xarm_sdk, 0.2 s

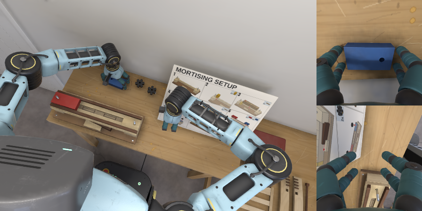R 404 -161 931, 0 0 -100, -99 -17 0, 45, tips 19 -31 131, 19 31 131, -19 31 131, -19 -31 131. L 550 146 826, 0 1 -100, 6 100 1, 97, tips 19 57 131, 19 -57 131, -19 -57 131, -19 57 131. Base. Camera 124 -131 1757, 37 4 -93, 30 -95 8
right.set_servo_cartesian([404.4, -161.2, 931.2, -179.7, 0.2, -80.2])
right.set_gripper_position(345)
right.move_thumb(18.6, -31.1, 131.0)
right.move_index(18.6, 30.5, 131.3)
right.move_middle(-18.6, 30.8, 131.1)
right.move_ring(-18.6, -31.1, 131.2)
left.set_servo_cartesian([549.5, 145.6, 825.7, 179.7, 0.1, 176.4])
left.set_gripper_position(740)
left.move_thumb(18.6, 56.8, 131.3)
left.move_index(18.6, -56.7, 131.3)
left.move_middle(-18.6, -56.9, 131.3)
left.move_ring(-18.6, 57.1, 131.1)
base.move(0.0, 0.0, 0.0)

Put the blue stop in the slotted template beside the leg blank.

right.set_servo_cartesian([404.5, -161.1, 931.1, -179.7, 0.1, -80.2])
right.set_gripper_position(348)
right.move_thumb(18.6, -31.3, 131.0)
right.move_index(18.6, 30.8, 131.4)
right.move_middle(-18.6, 31.3, 131.5)
right.move_ring(-18.6, -31.4, 131.5)
left.set_servo_cartesian([549.7, 145.7, 825.0, 179.7, 0.2, 176.4])
left.set_gripper_position(703)
left.move_thumb(18.6, 51.4, 131.2)
left.move_index(18.6, -51.4, 131.2)
left.move_middle(-18.6, -51.6, 131.3)
left.move_ring(-18.6, 51.7, 131.0)
base.move(-0.1, 0.1, 0.0)
